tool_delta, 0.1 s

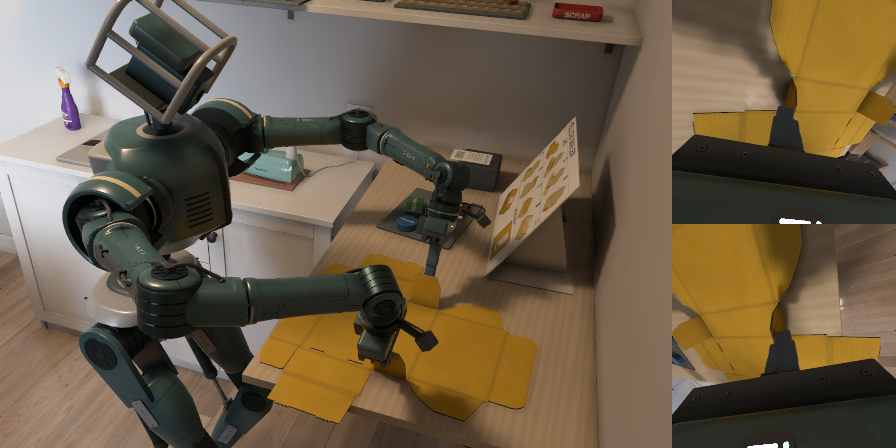R 108 743 813, 15 93 33, -37 36 -86, 0. L 220 743 1073, -16 93 -33, -36 -37 -86, 0. Base. Camera 1726, 1 51 86, 100 -3 0

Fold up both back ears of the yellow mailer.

R500473512505500500500 L500526511495500500500 B500500500
